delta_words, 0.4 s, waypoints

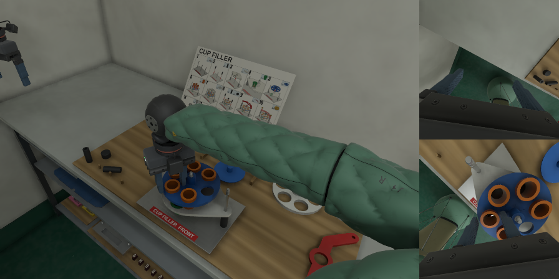R -75 516 463, 0 100 0, 89 0 45, 49. L -624 409 800, 0 100 0, 94 0 -33, 110. Base. Camera 647, 3 62 78, 100 -4 0

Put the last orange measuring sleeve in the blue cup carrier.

R left 4 up 51 away 23 tipaway 0 L right 0 B500500500
